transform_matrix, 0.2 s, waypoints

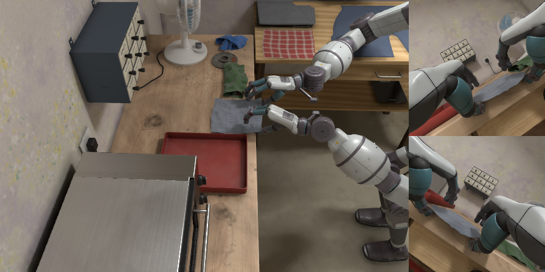R 725 -119 845, 73 15 -66, 64 15 75, 53, tips 21 21 153, 30 95 155, 6 95 155. L 726 21 849, 73 -15 -66, -65 14 -75, 53, tips 21 -22 153, 30 -95 155, 6 -95 155. Base. Camera 791 1004 1855, 9 -67 -74, -100 -9 -4
right matrix: -0.215 0.645 0.733 0.725 0.977 0.150 0.154 -0.119 -0.011 0.749 -0.662 0.845; gripper: 0.053; thumb: 0.021 0.021 0.153; index: 0.030 0.095 0.155; middle: 0.006 0.095 0.155
left matrix: -0.206 -0.648 0.734 0.726 -0.979 0.137 -0.153 0.021 -0.001 -0.749 -0.662 0.849; gripper: 0.053; thumb: 0.021 -0.022 0.153; index: 0.030 -0.095 0.155; middle: 0.006 -0.095 0.155
base: 0.000 0.000 0.000

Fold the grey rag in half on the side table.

right matrix: -0.215 0.645 0.733 0.723 0.977 0.150 0.154 -0.119 -0.011 0.749 -0.662 0.844; gripper: 0.043; thumb: 0.021 0.026 0.153; index: 0.030 0.089 0.155; middle: 0.006 0.090 0.155
left matrix: -0.214 -0.653 0.727 0.724 -0.977 0.140 -0.162 0.021 0.004 -0.745 -0.668 0.847; gripper: 0.042; thumb: 0.021 -0.028 0.153; index: 0.030 -0.090 0.155; middle: 0.006 -0.090 0.155
